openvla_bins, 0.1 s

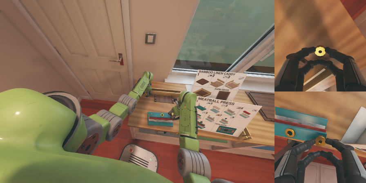R 295 200 722, 1 64 77, 98 -14 10, 23, tips 18 -18 146, 18 20 146, -18 5 141, -18 -5 141. L 95 21 937, 6 55 83, -58 -66 48, 22, tips 19 19 146, 18 -19 145, -18 -6 141, -18 6 141. Base. Camera 1612, 0 -59 -81

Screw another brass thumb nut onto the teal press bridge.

128 128 128 128 128 128 16 128 128 128 128 128 128 128 128 128 128 128 128 128 126 115 127 113 108 14 128 127 127 128 130 127 128 130 127 128 127 127 128 128 128
